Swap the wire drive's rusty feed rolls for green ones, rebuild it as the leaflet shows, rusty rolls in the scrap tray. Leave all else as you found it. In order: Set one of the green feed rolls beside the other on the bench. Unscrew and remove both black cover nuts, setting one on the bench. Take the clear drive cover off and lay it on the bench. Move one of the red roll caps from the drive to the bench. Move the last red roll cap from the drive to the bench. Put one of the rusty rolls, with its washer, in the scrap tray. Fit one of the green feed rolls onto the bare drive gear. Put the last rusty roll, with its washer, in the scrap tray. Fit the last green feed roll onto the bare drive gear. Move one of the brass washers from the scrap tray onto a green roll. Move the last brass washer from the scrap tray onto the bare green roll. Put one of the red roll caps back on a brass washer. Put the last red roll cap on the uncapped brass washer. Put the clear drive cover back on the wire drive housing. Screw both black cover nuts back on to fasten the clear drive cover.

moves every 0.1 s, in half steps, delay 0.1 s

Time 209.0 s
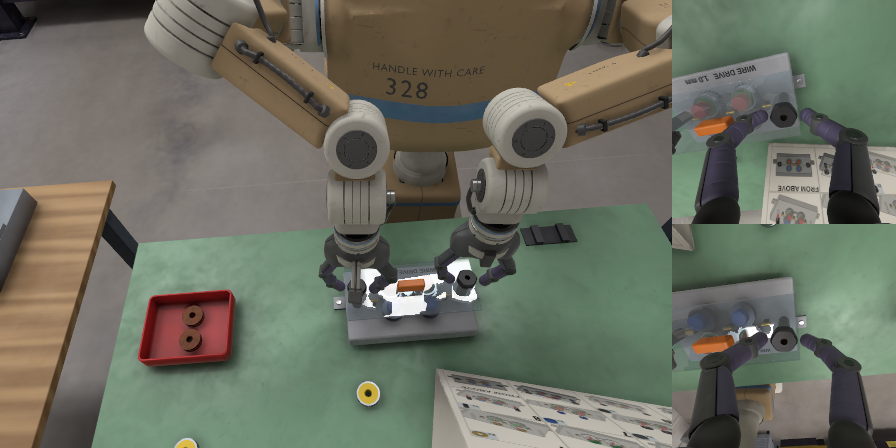C555 R503658328500600500400500500038t500473646i500527647e465559358 L548658330500600500600500500038t500527646i500473647e596570350

R501498504500392500500 L502498502500392500500e498502500
R502498502500390500500t500505500i500494500e504498501 L502498502500390500500t500495500i500505500
R502496502500390500500 L502498502500390500500e500506498
R502496502500400500500t500505500i500494500 L502498502500400500500t500495500i500505500e500506498
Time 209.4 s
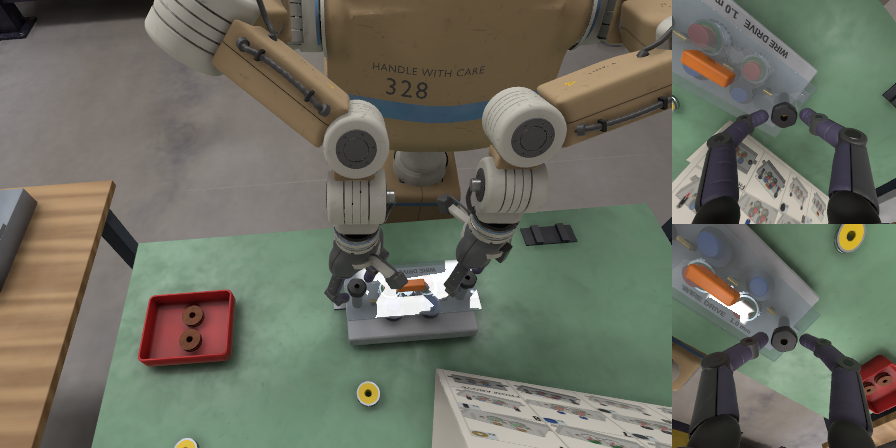C555 R503658328500600500431500427033t500475646i500525647e465558358 L548657330500600500569500573033t500525646i500475647e596570350

R502496502500438500500t500505500i500497500 L502498502500438500500t500495500i500505500
R502496502500478500500t500501500i500498499 L502498502500478500500t500499500i500501500
Rt500506498i500489496 L502498502t500494498i500510497
R500498502500500500500t500511495i500480492 Lt500488495i500518493
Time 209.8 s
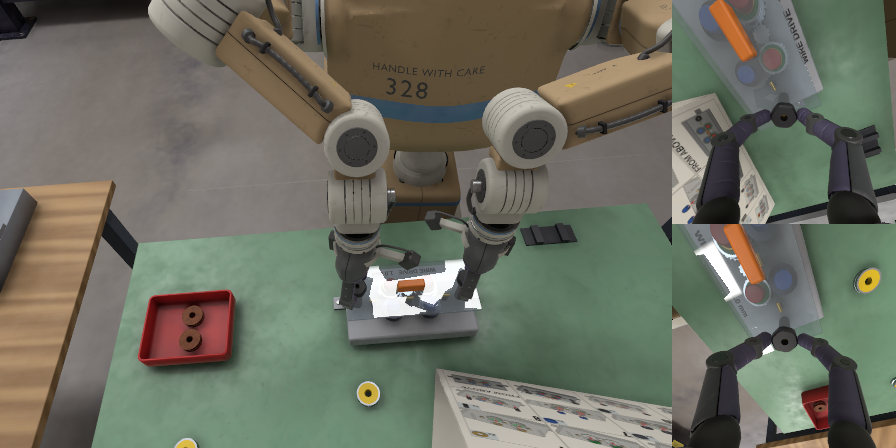C555 R503657328500600500463500407028t500478646i500523647e467556359 L548658330500600501537499593029t500523646i500478647e596571349

Rt500516493i500474489 Lt500483494i500524490
Ri500475490 Lt500484494
Lt500484494i500524491
hold
R501496504500508500500 L502496502500506500500t500484494
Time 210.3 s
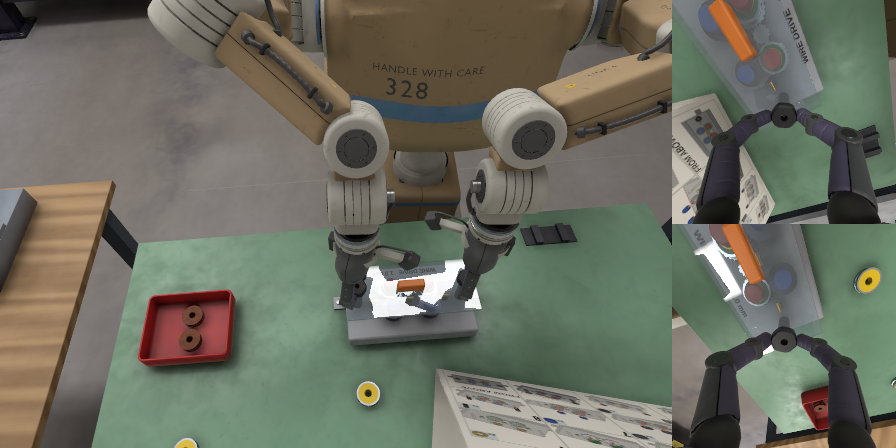C555 R503658328500600500463500407025t500479645i500521646e467556359 L548658330500600501537499593025t500521646i500480646e596571349

R501496504500544500500 L502496502500544500500
R502496502500584500500 L502496502500584502500
R502496502500604500500 L501496504500604502500e494476511
R501498504500610500500 L502496502500608500500
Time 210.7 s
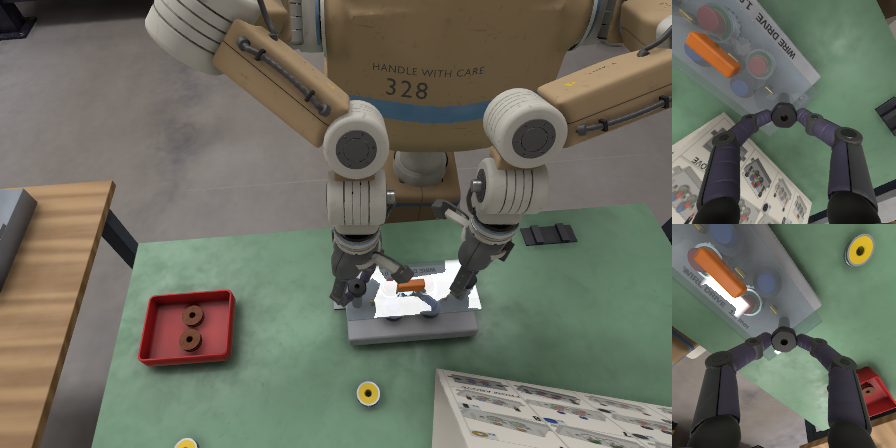C555 R503658328500600501429500430025t500479645i500521646e465558358 L548658330500600501571500570025t500521646i500480646e596570350

R499496504500610500500 L502496502498610500500
R500496502500606500500 L502496502500606500500
R501498504500608502500 L502496502500608500500
R501496504500608502500e497514493 L502498502500606500500e490480515
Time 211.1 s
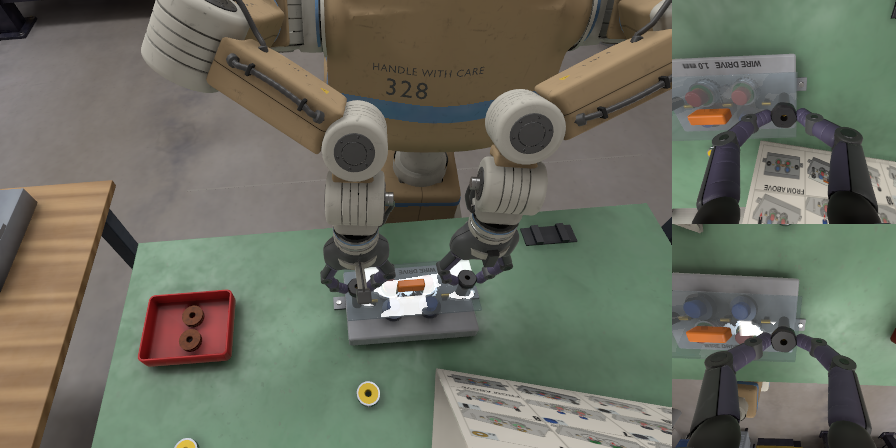C555 R503658328500600501400500503025t500479645i500520646e462562356 L548658330500600500600500497025t500521646i500480646e594565353

R502496502500610500500 L504498503500608502500
R502496502500606500500 L504496503500608500500e495490507
R502496502500608500500 L504496503500608500500e496500501
R502498502500606502500 L502498502500606500500
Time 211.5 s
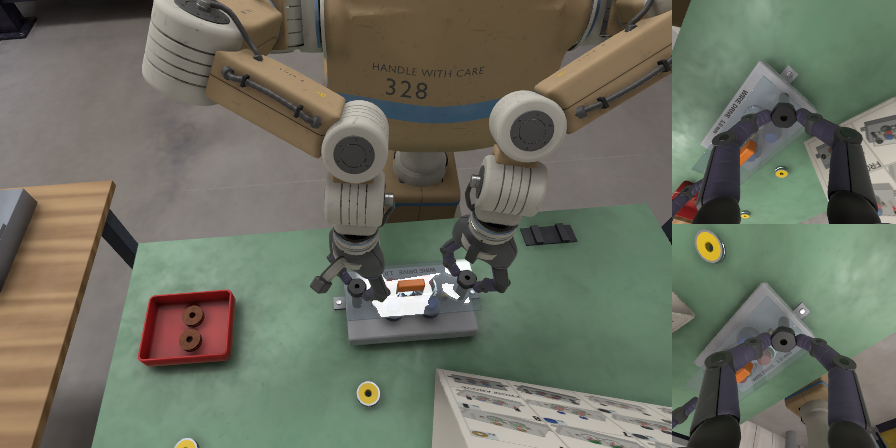C555 R503658328500600501433500574025t500479645i500520646e461566355 L548658330500600500567500426025t500521646i500479647e592561355

R501496504500608502500 L504498503500610500500e498500500
R501496504500610500500e501506496 L504496503498610500500e501506496
R502498502500608500500i500478491e502500500 L502496502500608502500
R502496502500608502500 L504496503500606500500e500502500
